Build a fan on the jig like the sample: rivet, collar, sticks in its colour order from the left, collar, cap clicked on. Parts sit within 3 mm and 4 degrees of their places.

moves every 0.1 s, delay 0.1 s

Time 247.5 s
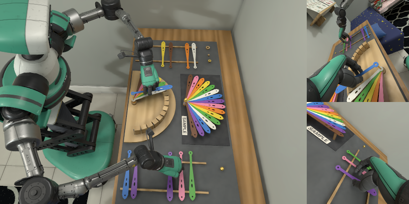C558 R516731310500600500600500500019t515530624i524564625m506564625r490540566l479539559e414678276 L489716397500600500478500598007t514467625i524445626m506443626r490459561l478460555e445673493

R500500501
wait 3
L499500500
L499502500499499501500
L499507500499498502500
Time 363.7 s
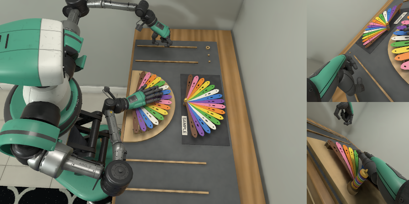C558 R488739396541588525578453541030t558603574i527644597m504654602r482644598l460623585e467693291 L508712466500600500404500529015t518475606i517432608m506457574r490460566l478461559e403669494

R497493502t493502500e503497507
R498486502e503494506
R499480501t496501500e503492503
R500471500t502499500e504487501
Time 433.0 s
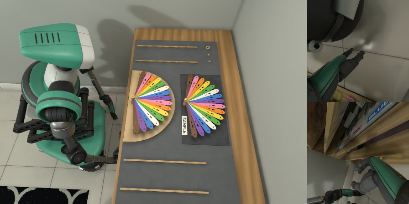C558 R444868411468506595590534528033t515523625i524571625m506570626r490540566l479539560e392790345 L419922493568563538535427558049t569413586i535354593m505343597r477353595l451378585e378792500

L499507499
L499506500
L498504500
L499502500
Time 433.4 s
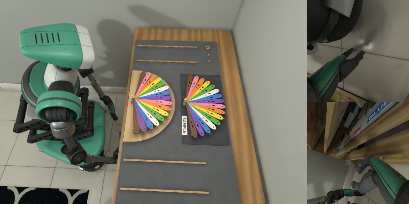C558 R444868411468506595590534528033t515523625i524571625m506570626r490540566l479539560e392790345 L418924493568563538535427558049t569413586i535354593m505343597r477353595l451378585e379793494

hold
hold
hold
Lt500499500i499500500l500499498
Lt498495497i498500501m500501501
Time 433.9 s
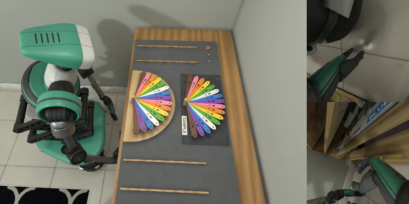C558 R444868410468506595590534528033t515523625i524571625m506570626r490540566l479539560e392790345 L418925493568563538535427558049t569413586i534354593m505343597r477353595l451378585e379794493

Lt497492493i495502503m500502502r501499498l501499499
Lt489486490i494501502m499502503r503499499l504498499
Li495500500m499503503r505502502l506497498
Lt490493496i497500500m500502502l507499500
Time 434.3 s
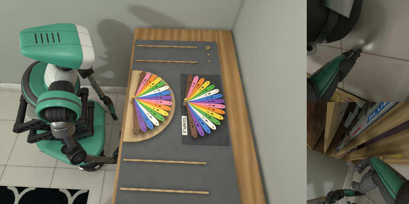C558 R444868410468506595590534528033t515523625i524571625m506570626r490540566l479539560e392790345 L418924493568563538535427558034t561400577i529356597m504345600r480354597l456378585e379794493

Lt494497499i498500499m501502502l505500500
Ll502500500
Li498498498r500501500
Lt500499499i498498497
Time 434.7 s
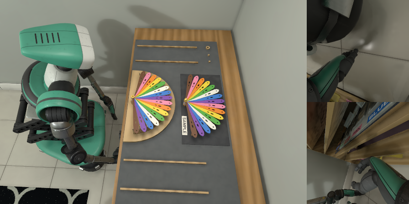C558 R444868410468506595590534528033t515523625i524571625m506570626r490540566l479539560e392790345 L418924493568563538535427558029t555397576i527358599m504347602r483359602l460377585e379794493

Li498498497r500496495
Li498498497
Lt501500500
Li498497495m502500500
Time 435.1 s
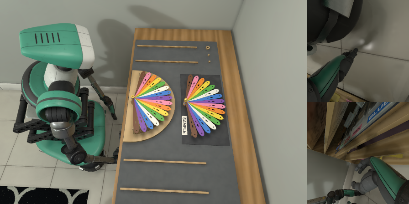C558 R444868410468506595590534528033t515523625i524571625m506570626r490540566l479539560e392790345 L418924493568563538535427558028t556396575i527359600m503347602r483358601l460377585e379794493

Lt499500500i499497494
L500499500i499496493
Li499496493m503501501
L501496500t501500500i498498495
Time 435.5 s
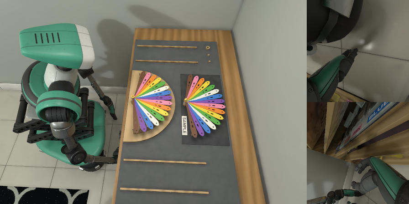C558 R444868410468506595590534528033t515523625i524571625m506570626r490540566l479539560e392790345 L418924493568563538535427558030t555396575i527355594m504347602r483358601l460377585e379794494

L502494500
L503490501i498499498
L502489499i498500499
L501487500i499501502
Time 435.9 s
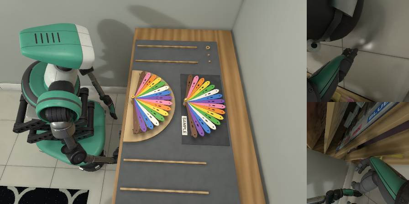C558 R444868410468506595590534528033t515523625i524571625m506570626r490540566l479539560e392790345 L419921493568563538535427558030t556396575i525354591m506347603r483358601l460377585e379792502

L500487499i501502504m499499499
L500489500i502502505
L501492499i501502504
L501495500i500502504m499500500
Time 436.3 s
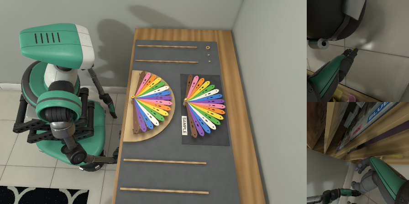C558 R444868410468506595590534528033t515523625i524571625m506570626r490540566l479539560e392790345 L419917493568563538535427558030t556396575i527356595m505346602r483358601l460377585e378789509

L501497500i500500501
hold
hold
hold
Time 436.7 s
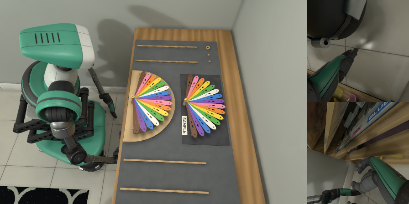C558 R444868411468506595590534528033t515523625i524571625m506570626r490540566l479539560e392790345 L419916493568563538535427558030t556396575i527356597m504347602r483358601l460377585e378789510

hold
hold
hold
hold
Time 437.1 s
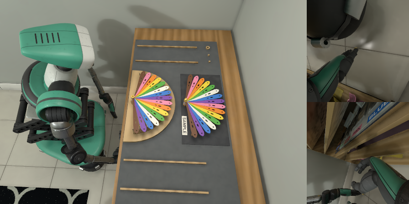C558 R444868411468506595590534528033t515523625i524571625m506570626r490540566l479539560e392790345 L419916493568563538535427558030t556396575i527356597m504347602r483358601l460377585e378789510

hold
hold
hold
hold
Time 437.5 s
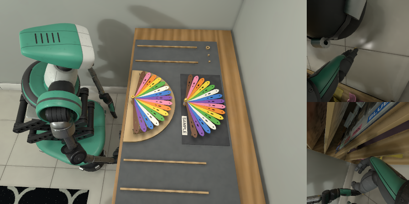C558 R444868410468506595590534528033t515523625i524571625m506570626r490540566l479539560e392790345 L419916493568563538535427558030t556396575i527356597m504347602r483358601l460377585e378789510

hold
hold
hold
hold
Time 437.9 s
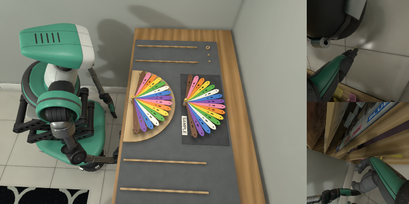C558 R444868410468506595590534528033t515523625i524571625m506570626r490540566l479539560e392790345 L419916493568563538535427558030t556396575i527356597m504347602r483358601l460377585e378789510

hold
hold
hold
Lt501500500r499496495
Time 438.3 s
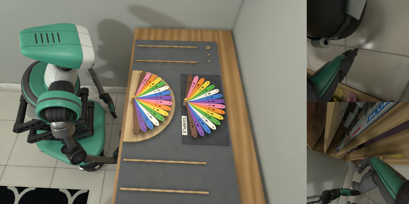C558 R444868410468506595590534528033t515523625i524571625m506570626r490540566l479539560e392790345 L419916493568563538535427558030t556396575i527356597m504347602r483358601l460377585e378789510

Lt517512505i499503503m500502502
Lt529542520i497507507m500504503r501499498l501500500
Lt518575535i495509507m500515506r503506504l504499500
Lt481598536i496508506m500520505r505515508l507498499
Lt438597515i497507504m499513501l508498498
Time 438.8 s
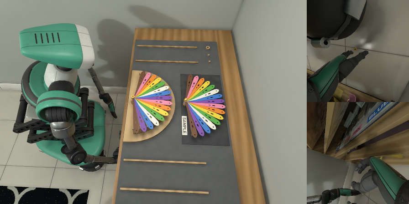C558 R444868410468506595590534528033t515523625i524571625m506570626r490540566l479539560e392790345 L419916493568563538535427558074t583451603i523365604m505358608r485360603l463376585e378789510

Lt439567498r502504499
Lt461534489m500503499r500499497
Lt485513491m500503500
Lt496505495r500500499
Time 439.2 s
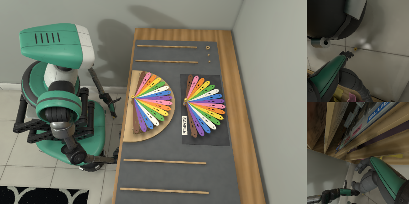C558 R444868410468506595590534528033t515523625i524571625m506570626r490540566l479539560e392790345 L419916493568563538535427558096t518534611i521370607m504369608r487369605l468375583e378789510

Lt498501497
L499500501
L498502502
L498504504499498498500
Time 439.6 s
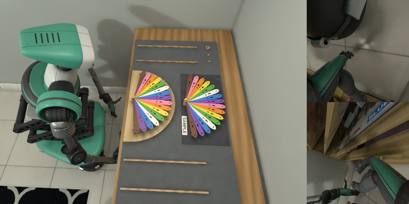C558 R444868410468506595590534528033t515523625i524571625m506570626r490540566l479539560e392790345 L419916493568563538535427558096t515536606i521370607m504370608r487369604l469375583e378789509

L497506505497496497500
L497507506496496496500
L496508506497496496500e480508477
L492508507498496498500e482507476
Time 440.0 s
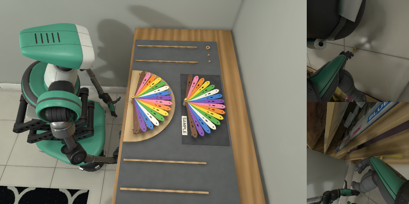C558 R444868410468506595590534528033t515523625i524571625m506570626r490540566l479539560e392790345 L419919495569561539529428563096t515536606i521370607m504370608r487369604l469375583e373791503

L490507506499497499500e490504482
L495503504499499499500e497502491
hold
L500500501
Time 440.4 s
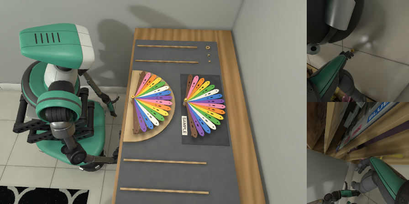C558 R444868410468506595590534528033t515523625i524571625m506570626r490540566l479539560e392790345 L416921497568561540525429565096t515536606i521370607m504370608r487369604l469375583e370792498

hold
hold
hold
Lt504498502i501499500
Lt528478512i504495497m500495500r500499500
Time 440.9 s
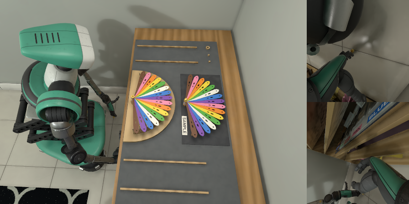C558 R444868411468506595590534528033t515523625i524571625m506570626r490540566l479539560e392790346 L416921497568561540525429565096t515536606i521370607m504370608r487369604l469375583e370792498

Lt555443509i508490493m501485498r497493498l497500500
Lt556409490i510489491m501478493r494490496l492500500
Lt530404470i509490490m502482491r491487491l486501499
Lt502433473i506494493m501492495r493492494
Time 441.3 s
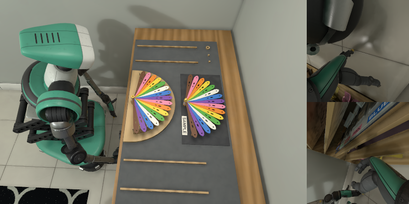C558 R444868411468506595590534528033t515523625i524571625m506570626r490540566l479539560e392790346 L416921497568561540525429565096t578466610i530358599m505349603r483360601l463375583e370792498

Lm501497498l492501499
Lt492488495m500498498r498498497l494500497
Lt494494498
L500500499t496496498
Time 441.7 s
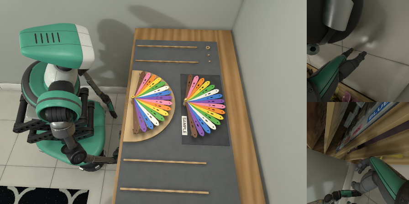C558 R444868410468506595590534528033t515523625i524571625m506570626r490540566l479539560e392790346 L416921497568561540525429565052t572416588i534354593m506344598r477353595l453378585e370792498

L500501499
L499504499
L499506499t500499500
L499507499
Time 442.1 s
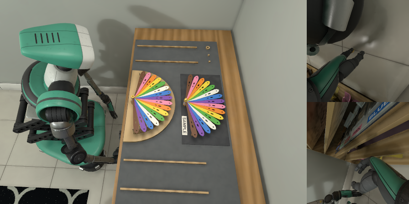C558 R444868410468506595590534528033t515523625i524571625m506570626r490540566l479539560e392790346 L415922497568561540526429565049t568413587i534354593m506343598r477352593l451378585e374793498

L500507499
L501506500
L501504501
L501502501
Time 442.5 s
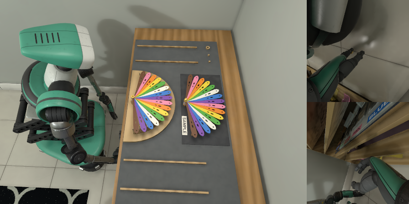C558 R444868410468506595590534528033t515523625i524571625m506570626r490540566l479539560e392790346 L416925497569561540526428565048t568412587i534354593m506343598r477352593l451378585e381794491

hold
hold
hold
hold
hold
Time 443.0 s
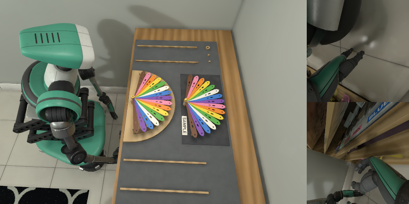C558 R444868410468506595590534528033t515523625i524571625m506570626r490540566l479539560e392790346 L416925497568561540526429565048t568412587i534354593m506343598r477352593l451378585e382794489

L499500500
hold
hold
L500500500
hold
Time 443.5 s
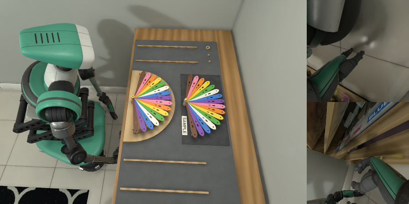C558 R444868410468506595590534528033t515523625i524571625m506570626r490540566l479539560e392790346 L416925497568561540526429565048t568412587i534354593m506343598r477352593l451378585e382794489

hold
L501500501
hold
hold
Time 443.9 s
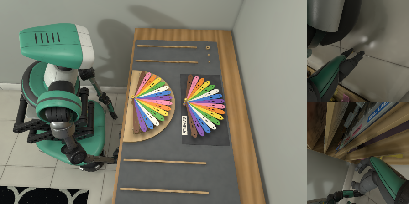C558 R444868411468506595590534528033t515523625i524571625m506570626r490540566l479539560e392790346 L416925497568561540526429565048t568412587i534354593m506343598r477352593l451378585e383794488

L500500500
hold
hold
hold
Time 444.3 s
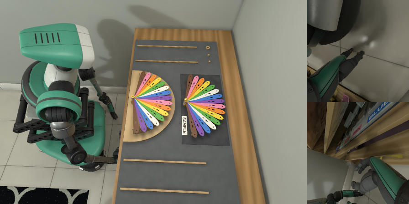C558 R444868410468506595590534528033t515523625i524571625m506570626r490540566l479539560e392790346 L416925497568561540526429565048t568412587i534354593m506343598r477352593l451378585e383794488

Lt507512506i498502503m500501502r501500501
Lt510544521i494504505m499507506r502502503l501497497
Lt491580531i489511511m499516510r506506506l506497498
Lt454599519i489513511m499521508r508513509l508498499
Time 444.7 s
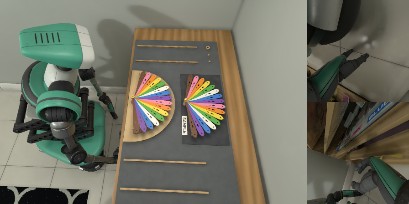C558 R444868410468506595590534528033t515523625i524571625m506570626r490540566l479539560e392790346 L416925497568561540526429565083t577453608i529359600m504352605r479355597l454377583e383794488

Lt439581499i495510507m500518503r508514507l511499501
Lt458544490i496506503r505509504l511499500
Lt481520489i496503501m502505500r502504501l509499500
Lt495508493i495502500m502502499
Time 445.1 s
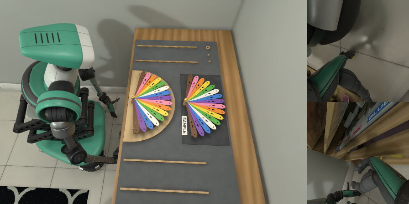C558 R444868410468506595590534528033t515523625i524571625m506570626r490540566l479539560e392790346 L416925497568561540526429565096t519533611i524370607m502370608r487369604l467375584e383794488

Lt497504495i495501500
Lt497501498m503500500
Li495500500m504500500
Lt499500500
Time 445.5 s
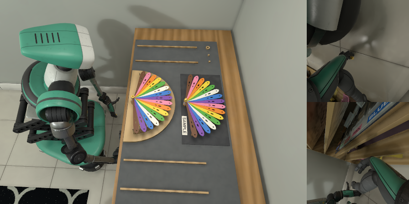C558 R444868410468506595590534528033t515523625i524571625m506570626r490540566l479539560e392790346 L416925497568561540526429565096t515536606i522371607m502371608r487369604l469375584e383794488

Lm505500500
Li495501500m505499500
Lr500500501
Lm505500500
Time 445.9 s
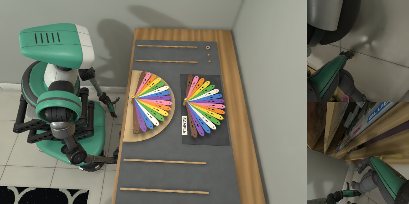C558 R444868410468506595590534528033t515523625i524571625m506570626r490540566l479539560e392790346 L416925497568561540526429565096t515536606i522371607m502370608r487369604l469375584e383794488

Lt500499501i496501501m505501501r500501501l501501501
Li501500501m500500501r500503502l501502502
Lt500497502i502501501m498500501r500503502
Li502502502m498502502l500501501
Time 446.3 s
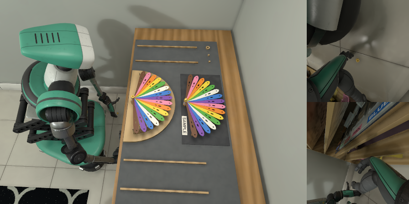C558 R444868410468506595590534528033t515523625i524571625m506570626r490540566l479539560e392790346 L416925497568561540526429565096t515535607i520371608m505370609r487372606l470377586e383794488

Li501501501m499501500
Lt500501499m499501500l499498498
Lt500501500m500501500r500503503l501502503
Lt500501499m500499500r500501501l501501502
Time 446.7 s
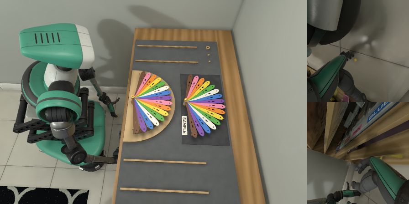C558 R444868410468506595590534528033t515523625i524571625m506570626r490540566l479539560e392790346 L416925497568561540526429565096t515534608i521373609m504372609r487373607l469376585e383794488

Lt500496504i500504504m500504504r500503503l501503504
hold
hold
Lt500499501i500502501m500501500
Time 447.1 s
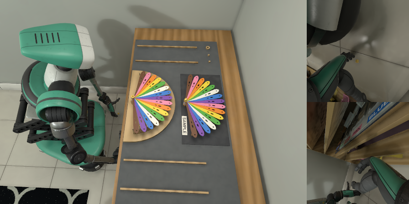C558 R444868410468506595590534528033t515523625i524571625m506570626r490540566l479539560e392790346 L416925497568561540526429565096t515531612i521376613m504375613r487376610l470379589e383794488

Lt500502498i500502501m500500501r500501501
Lt500497502i500504503m500504504r500504503l501504504
hold
hold
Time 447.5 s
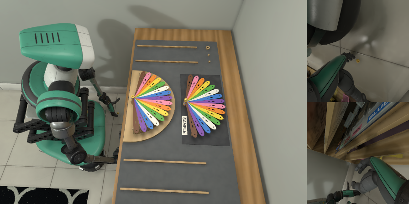C558 R444868410468506595590534528033t515523625i524571625m506570626r490540566l479539560e392790346 L416925497568561540526429565096t515529613i521380615m504378616r488379613l471382592e383794488

Lt500498501
Lt500501499i500501500m500501500
Lt500503499i500501501m500502501
Lt500497502i500503502m500504502r500503502l500503503
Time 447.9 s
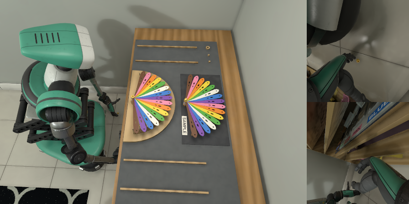C558 R444868410468506595590534528033t515523625i524571625m506570626r490540566l479539560e392790346 L416925497568561540526429565096t515529613i521381616m504380617r488380613l471383593e383794488

Lt500497502
Lt500496502
Lt500497502r500501501
Lt500498501i500502501
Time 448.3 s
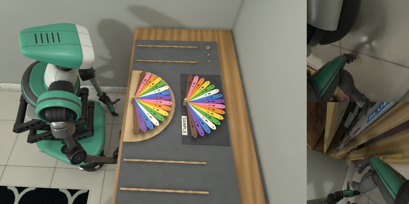C558 R444868410468506595590534528033t515523625i524571625m506570626r490540566l479539560e392790346 L416925497568561540526429565096t515524616i521384618m504384619r488383615l471386595e383794488

Lt500501499i501500500l500501501
Lt500497502i500504503m500504503r500504502l500503503
Lt500497501i500501500m500500501
Lt501500500i500501500r500501500l501500500
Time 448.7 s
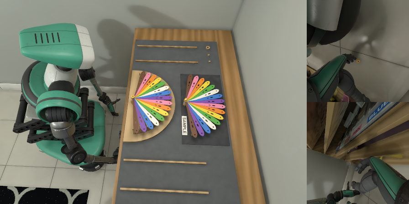C558 R444868410468506595590534528033t515523625i524571625m506570626r490540566l479539560e392790346 L416925497568561540526429565096t515522618i521386620m504386621r488386617l471389598e383794488

Lt500497502i500501501m500502501r500501501l500501500
Lt500498501i500502502m500502501
Lt500501499i500499500m500501500r500499500l500501500
Lt500500499i500502501m500501500r500501500
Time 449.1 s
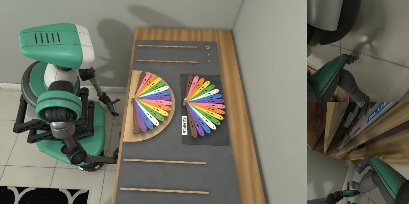C558 R444868410468506595590534528033t515523625i524571625m506570626r490540566l479539560e392790346 L416925497568561540526429565096t515520619i521387620m504386621r488386618l472390598e383794488

Lt500498501i500504502r500504502l500503503
Lt500498501m500503502r500504502
Lt500498502m500504503r500503502
Lt500497502
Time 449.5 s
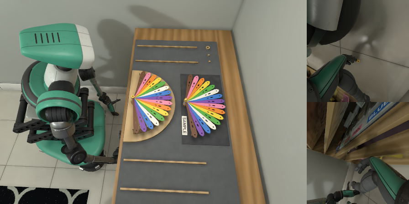C558 R444868410468506595590534528033t515523625i524571625m506570626r490540566l479539560e392790346 L416925497568561540526429565096t515519619i521391622m504389623r488390619l472393600e383794488

Lt500498501i500502501m500500499
Li500501500m500501500
Lt500499500r500503502l500502501
Lt500496501i500501500m500502501r500504502l500503502
Lt500498501i500501501m500502501r500503501
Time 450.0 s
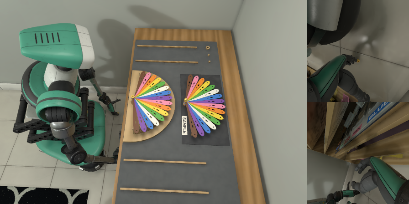C558 R444868410468506595590534528033t515523625i524571625m506570626r490540566l479539560e392790346 L416925497568561540526429565096t515516620i521392623m504391623r488392621l472395601e383794488

Lt500498502i500502502m500503502
Lt500499502i500502502
Lt500497502i500501501m500499500
Lt500495501i500503501m500501500r500504500l500503501
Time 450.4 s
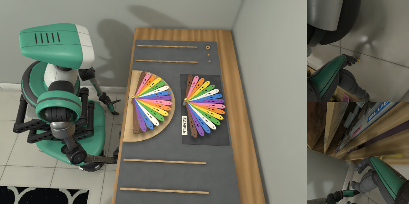C558 R444868410468506595590534528033t515523625i524571625m506570626r490540566l479539560e392790346 L416925497568561540526429565096t515514622i521394624m504394625r488394621l472396603e383794488

Lt500497501i500503501m500504500l500502501
Lt500497501i500501500m500502500
Lt500494502i500503501m500503500
Lt500498500r500501500l500497498
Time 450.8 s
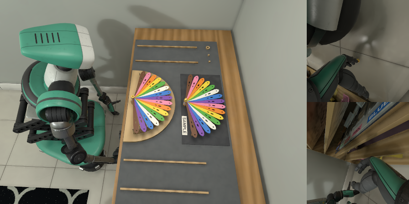C558 R444868410468506595590534528033t515523625i524571625m506570626r490540566l479539560e392790346 L416925497568561540526429565096t515509624i521397625m504396625r488398621l472398603e383794488

Lt500496500i500505500m500506500r500504500l500501500
Lt500498500i500502500m500501500l501504502
Lt499500500i500499499m500501500r500501500l500502502
Lt499498500i501500500m500501500r499503500l500499500
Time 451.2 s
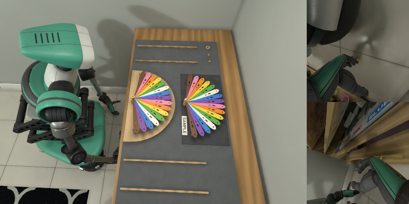C558 R444868410468506595590534528033t515523625i524571625m506570626r490540566l479539560e392790346 L416925497568561540526429565089t516505625i521401626m504400625r488401621l472400604e383794488

Lt500495501i500502501m500503501r499504500l500502501
Lt500498500i500504500m500503500r500503500l500498499
Li500501500m500501500r500502500l500502501
Lt500498500i500501500l500504502
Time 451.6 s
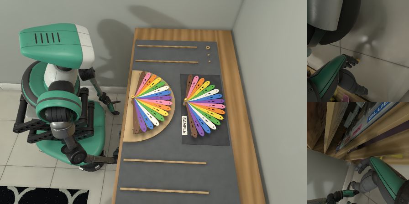C558 R444868410468506595590534528033t515523625i524571625m506570626r490540566l479539560e392790346 L416925497568561540526429565084t515502625i521404626m504402625r487404621l472399604e383794488

Lt500499500i500501500m500503500l500501500
Lt500499500i500501500m500501500l501503501
Lt500502499i500499499l500499500
Lt500501500i500499500m500501500l500502501
Lt500497500i500502500m500502500l500502501
